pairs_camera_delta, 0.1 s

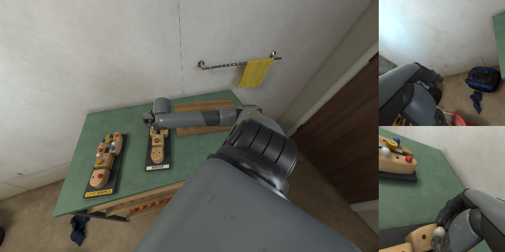R -212 5 726, -1 64 77, -81 -45 37, 21, tips 16 28 123, 25 66 124, 6 66 125, -13 42 61. L -559 332 78, 0 64 77, 79 47 -39, 96, tips 17 13 122, 29 -106 123, 6 -107 125, -18 -107 121. Base. Head -52 50. Camera 629, 0 -64 -77

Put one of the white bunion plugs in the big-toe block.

R: position x=+1 y=-1 z=-1 rotation rx=-0.1 ry=+0.1 rz=-0.1 grip=+5 thumb thumb_x=+1 thumb_y=-5 thumb_z=+1 index index_x=+0 index_y=+1 index_z=+0 middle middle_x=+0 middle_y=+0 middle_z=+0 ring ring_x=+0 ring_y=-1 ring_z=+5 | L: position x=+0 y=+0 z=+0 | base forward=+0 left=+0 turn_left=+0.0
